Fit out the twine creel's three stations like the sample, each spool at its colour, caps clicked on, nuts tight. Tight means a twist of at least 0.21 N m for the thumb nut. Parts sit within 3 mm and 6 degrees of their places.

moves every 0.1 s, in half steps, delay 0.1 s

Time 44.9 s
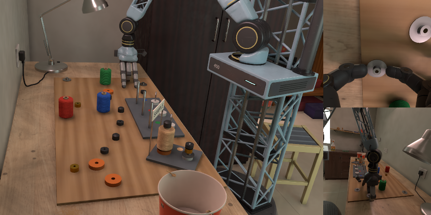C525 R472655666500600498527498404034t500470658i530618662m500527660r470619662e528485656

R500476500i500492506m500495498r500492506
R507454489502496501500i500492505r500492505
R516432473502492501500i500492505r500492505
R528428450500486500500
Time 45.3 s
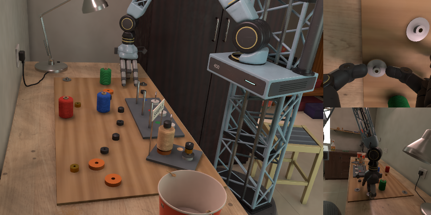C525 R472650665500600498528498404034t500470658i530610668m500526660r470610668e531482655

R540436430501478498500i500494504r500493504
R545452417501472498500
R547462409500470500500
R552470408498470499500
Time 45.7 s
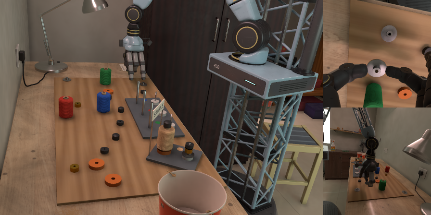C525 R480636649500600499544499410034t500470658i530602673m500526660r470602673e544468643

R554476407499470498500i500500499r500498501
R552478406499470498500
R552478406500470500500
R552476406500470500500i500499501
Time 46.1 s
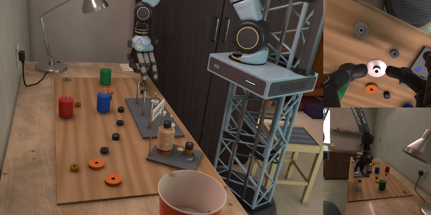C525 R491631630501600499562499422034t500470658i530601673m500526660r470600674e551461634

R552478406499472498500
R552480406499472498500
R552486406498470499500
R552498408498472499500
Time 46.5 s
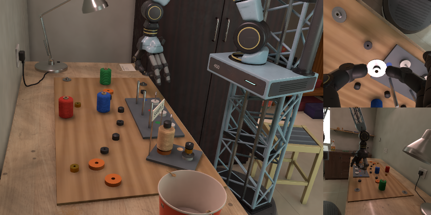C525 R501627610501600500577499436034t500470658i530601674m500526660r470600674e558457625

R548512414499474498500
R537530431499480498500
R525542455498488499500
R513542476
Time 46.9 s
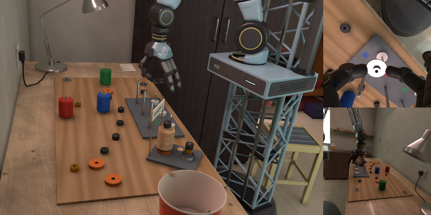C525 R510630594501600500587499450034t500470658i530600674m500526660r470600674e554458618

R505532491
R501518498
R500508500
hold
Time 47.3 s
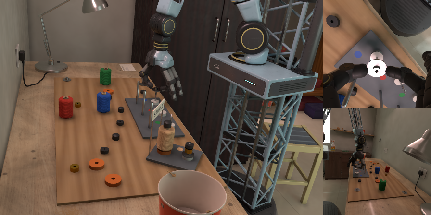C525 R511636592501600499587498451034t500470658i530600674m500526660r470600674e548460616

hold
hold
R500502500
R502504501
R502508501
